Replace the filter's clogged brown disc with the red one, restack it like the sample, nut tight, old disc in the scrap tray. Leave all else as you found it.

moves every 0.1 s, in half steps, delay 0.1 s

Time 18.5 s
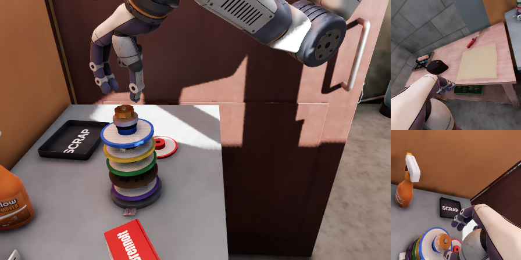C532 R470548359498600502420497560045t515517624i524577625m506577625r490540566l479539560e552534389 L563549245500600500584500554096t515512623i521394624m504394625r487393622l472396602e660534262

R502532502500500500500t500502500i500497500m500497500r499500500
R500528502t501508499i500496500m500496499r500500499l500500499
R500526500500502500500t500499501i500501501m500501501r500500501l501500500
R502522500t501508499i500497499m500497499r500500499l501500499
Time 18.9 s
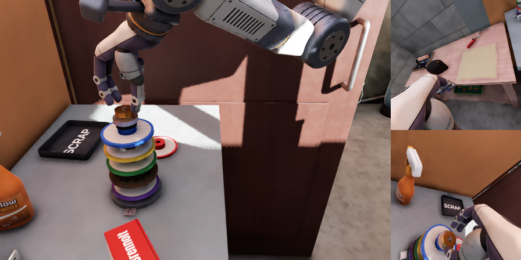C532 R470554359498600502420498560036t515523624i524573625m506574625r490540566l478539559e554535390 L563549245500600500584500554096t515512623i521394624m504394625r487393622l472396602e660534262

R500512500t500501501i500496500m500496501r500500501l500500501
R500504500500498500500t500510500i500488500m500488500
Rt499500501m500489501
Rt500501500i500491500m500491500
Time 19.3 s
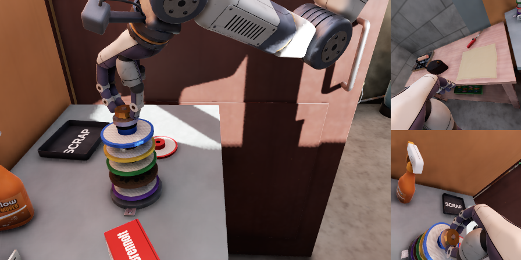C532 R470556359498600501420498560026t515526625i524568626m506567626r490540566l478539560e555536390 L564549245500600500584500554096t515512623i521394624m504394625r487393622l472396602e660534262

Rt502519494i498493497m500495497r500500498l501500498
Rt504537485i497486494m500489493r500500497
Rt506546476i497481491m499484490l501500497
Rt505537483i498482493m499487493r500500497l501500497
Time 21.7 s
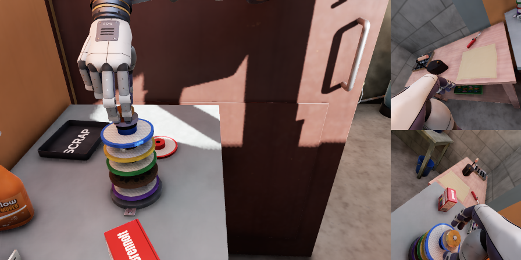C532 R470556359500600497505497400049t515515624i524578626m506580625r490540563l479539556e534511428 L564549245500600500584500554096t515512623i521394624m504394625r487393622l472396602e660535262

R500504494508500500500m500498500r500500502
R502508480524500500500r500500502l500500501
R492512468536500502500l500500501
R472512462540500502500l500500501
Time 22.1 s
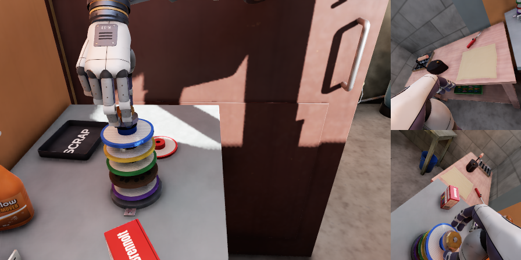C532 R470557357500600508505508400046t515516624i524577626m506577625r490540566l479538558e532511426 L564549246500600500584500554096t515512623i521394624m504394625r487393622l472396602e660535262

R470508458532500502500l500501501
R484502448520500502500t499504500
R512502450t500506500
R538500462502500500500t503508500
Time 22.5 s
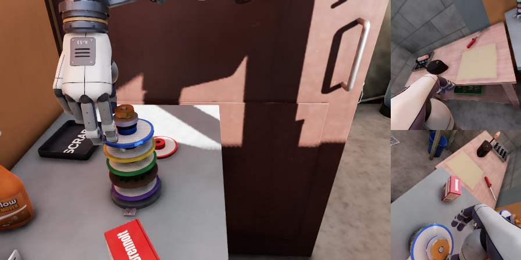C532 R465559350498596527505527404050t512512624i524577626m506577625r490540566l478539559e524509413 L563549246500600500584500554096t515512623i521394624m504394625r487393622l472396602e660535262

R552498490t505507500
R552500520t507503501
R532500542t506499501
R504502552t502497501
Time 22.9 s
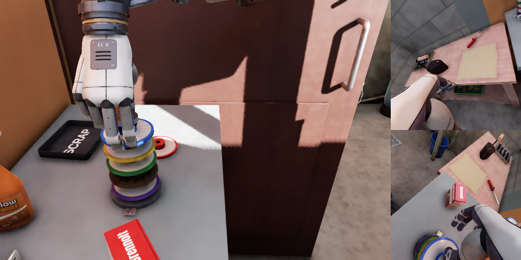C532 R473559348498596528505528404041t515521624i524577626m506577625r490540566l479539559e526511415 L564549245500600500584500554096t515512623i521394624m504394625r487393622l472396602e660535262

R476502544t500496500
R456502524t497495500
R452498496t496496499
R460498470t495498499
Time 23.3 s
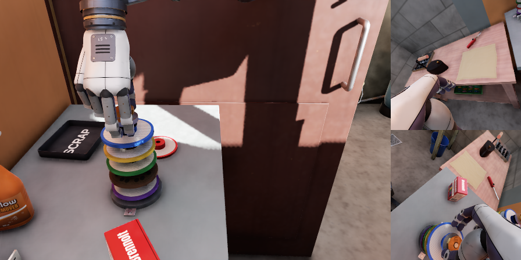C532 R470559356499596527505527404047t519515625i524577626m506577625r490540566l479539559e527509420 L564549246500600500584500554096t515512623i521394624m504394625r487393622l472396602e660535262

R480498452t495502499
R506500446
R532498458t500507500
R552498482t503507500
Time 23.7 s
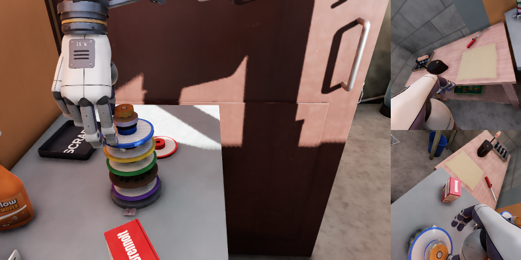C532 R466559348498596527505527404050t509512624i524577626m506577625r490540566l479539559e524509412 L563549245500600500584500554096t515512623i521394624m504394625r487393622l472396602e660535262

R552500510t507505501
R540502538t509499501
R512500552t507496501
R482502550t503493501
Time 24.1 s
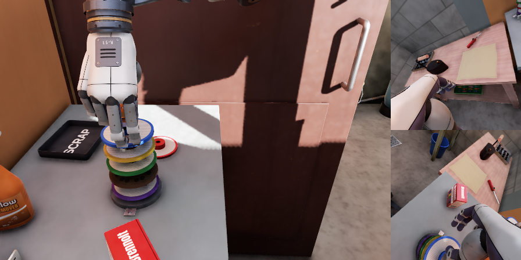C532 R475558350498596527505527404039t516523624i524577626m506577625r490540566l479539559e527511417 L564549245500600500584500554096t515512623i521394624m504394625r487393622l472396602e660535262

R460502530t501494501
R450502502t498495501
R460500474t497497500
R476498454t496501500
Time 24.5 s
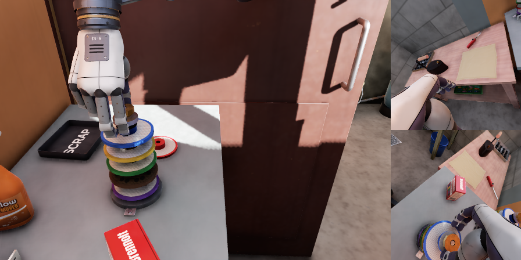C532 R469559356499596527505527404048t520514625i524577626m506577625r490540566l479539559e526509418 L563549246500600500584500554096t515512623i521394624m504394625r487393622l472396602e660535262

R502498448t496504499
R530500454t499508500
R548500476t503509500
R556500504t507507500
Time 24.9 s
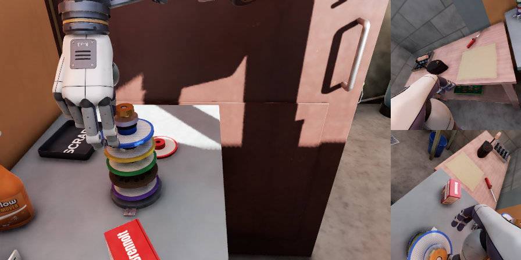C532 R468558347498596527505527404048t507514624i524577626m506577625r490540566l479539559e524509412 L563549245500600500584500554096t515512623i521394624m504394625r487393622l472396602e660535262

R546502532t512503500
R522502552t511497501
R490502552t506494501
R464504536t501494501
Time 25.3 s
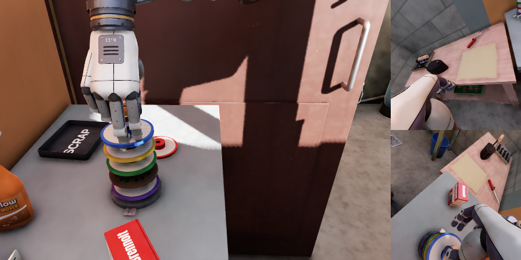C532 R475558353498596527505527404041t518521624i524577626m506577625r490540566l479539559e528510419 L564549245500600500584500554096t515512623i521394624m504394625r487393622l472396602e660535262

R452502508t498495500
R456500478t496498500
R472498458t494501500
R498498448t494504500
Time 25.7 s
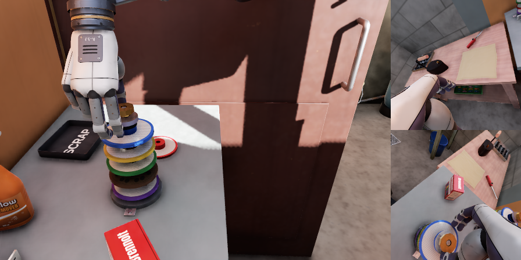C532 R466559354499596527505527404051t518511625i524577626m506577625r490540566l479539559e525509417 L563549246500600500584500554096t515512623i521394624m504394625r487393622l472396602e660535262

R524498454t497507500
R548500470t501508500
R554500498t505507500
R548502528t509502500
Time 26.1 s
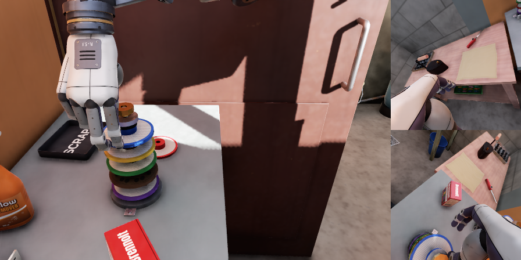C532 R470558346498596527505527404042t508520624i524577626m506577625r490540566l479539559e524510412 L563549245500600500584500554096t515512623i521394624m504394625r487393622l472396602e660535262

R524500548t508497500
R496502554t505494501
R468502540t501492501
R452502514t498492501
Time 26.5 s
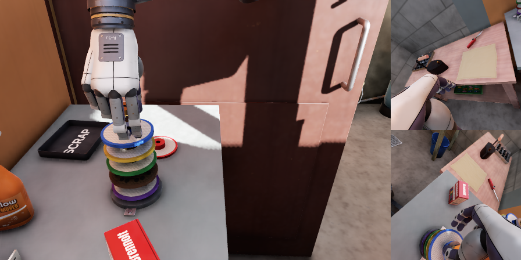C532 R474558355498596527505527404042t519520624i524577626m506577625r490540566l479539559e528510420 L564549246500600500584500554096t515512623i521394624m504394625r487393622l472396602e660535262

R454502484
R470500462t497499500
R494498450t498502500
R522498452t500504500
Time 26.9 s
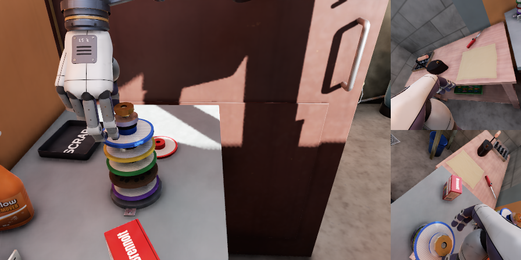C532 R465558352499596527505527404051t514511625i524577626m506577625r490540566l479539559e524508414 L563549245500600500584500554096t515512623i521394624m504394625r487393622l472396602e660535262

R544500470t503505500
R554502496t504503500
R548502526t507499500
R528500548498500500500
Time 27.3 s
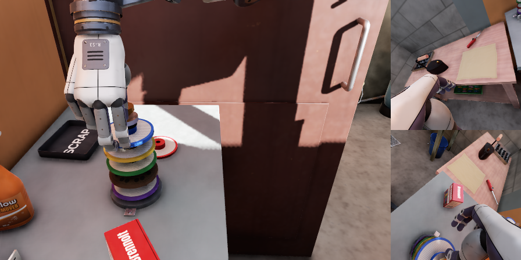C532 R471558346498596527505527404042t513520624i524577626m506577625r490540566l479539559e525510413 L563549245500600500584500554096t515512623i521394624m504394625r487393622l472396602e660535262

R500498554488500498500t502495500
R474494546474500498500t499496500
R466488536464500498500t498511501i500488500m500488500
R480482530460500498500t497500500i500487500
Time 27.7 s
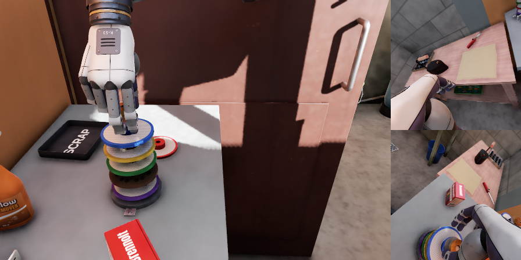C532 R471557356499599515505515401046t518516624i524577626m506577625r490540566l479539559e529510423 L563549246500600500584500554096t515512623i521394624m504394625r487393622l472396602e660535262

R494482524468500498500t498500500i500495500m500495500
Rt499512497i499497498m500498498r500500499l500500499
Rt502532491i498488496m500489495r500500497l500500497
R500500500t504546481i497479492m499480491l501500497
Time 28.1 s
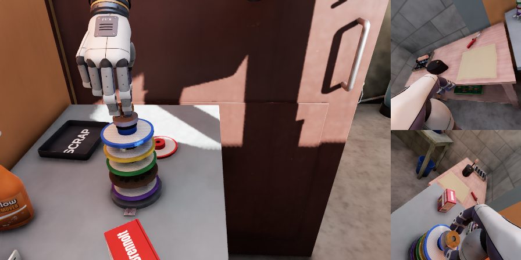C532 R470554359500600497506497400028t515524624i523567625m506568625r490540566l478539559e533510428 L564549246500600500584500554096t515512623i521394624m504394625r487393622l472396602e660535262

Rt505541480i497478492m499478490r500500497
R500500500500498500500r500500497l501501498
R500500500500478500500t503538482m500479491r500500497l501501498
R500502498500454500500t501535484i499481493m500482492r500500497l500500498
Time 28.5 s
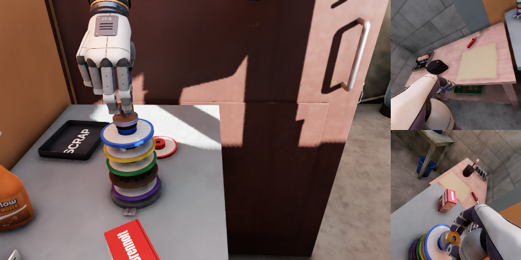C532 R470554359500600498506498400021t518529623i522565624m505566624r490540562l479539556e533510428 L564549245500600500584500554096t515512623i521394624m504394625r487393622l472396602e660535262

R498508498500432500500t501527488i499485495m501486494r500500497l500500498
R498508498500422500500t501522492i499490497m501489496l500500498
R498508498500436498500t500517494i499493498m501492497r500501497l500501498
R498506498500458498500t500513496i499495498m500493497l500501498
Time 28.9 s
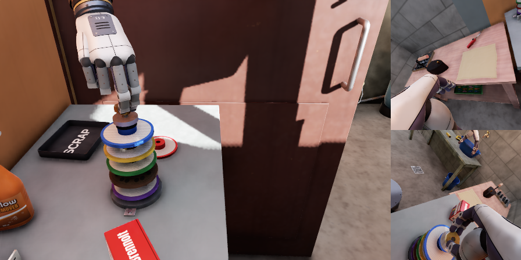C532 R470554359500600498551498414017t518533622i523563624m506565624r490540559l479540553e525507420 L564549246500600500584500554096t515512623i521394624m504394625r487393622l472396602e660535262

R500504498500480498500t499509498i499496499m500495498
R500500498498492500500t499507498i499497499m500496498r499501499l500501499
Rt499506498
R500500500t499509498i499494499m500493499r499502499
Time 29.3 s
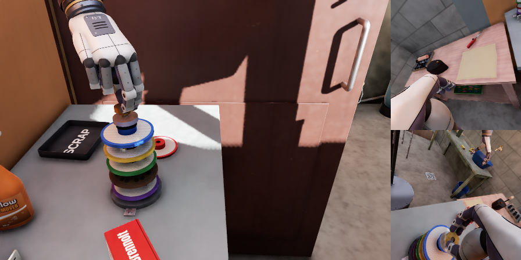C532 R470553359501600498561498421018t518532623i523564625m506565624r490541557l478541551e522505415 L564549245500600500584500554096t515512623i521394624m504394625r487393622l472396602e660535262

Rt500513497i499493499m499492499
Rt501518495i499491498m499490497
Rt501515495i499493498m499491497
R500492500t499509497i500497499m500493497
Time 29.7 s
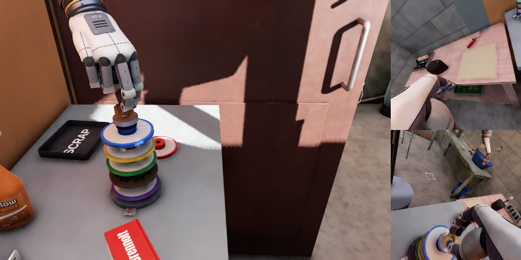C532 R470553359501600498561498421015t518533623i523560624m506564625r490542556l478542551e522505415 L564549245500600500584500554096t515512623i521394624m504394625r487393622l472396602e660535262

R500474500t498505499i500498500m500495499
R492462508500506500500t498503499i500499500m501496499
R480468524500516500500t499501500i500501500m500497499r500500501l500500501
R464482546500530500500t499500500m500498499r500500502l501499502
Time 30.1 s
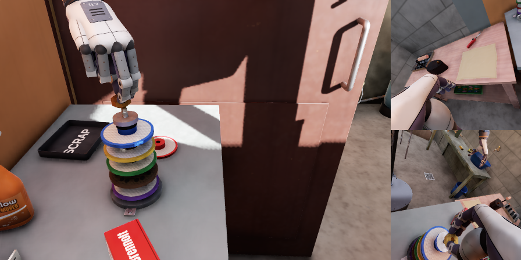C532 R469548360501600498559498419014t516532623i523559625m506564626r490542556l478542551e521504416 L563549245500600500584500554096t515512623i521394624m504394625r487393622l472396602e660535262

R447496566500546500500t500499500i500502500r500499503l501499503
R437516580500560500500i500503501m500500499r500499503l501499503
R437544580500572500500t500497501i500504501m500502501r500499505l500499504
R452568562500574500500m500502501
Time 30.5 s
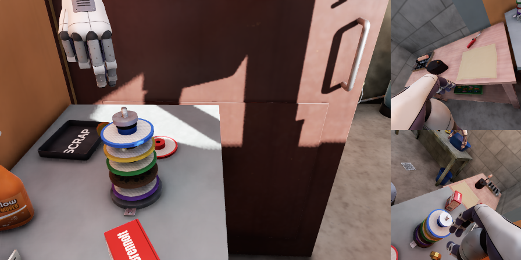C532 R460548371501600498534498406015t515532624i523562625m506562625r490542559l479541554e523502422 L564549245500600500584500554096t515512623i521394624m504394625r487393622l472396602e660535262

R476556532500550500500
R494526510r500500502l500500502
Rr500500502
R500500498500500500500t500498500i500502500m500502500r500500502l500500502
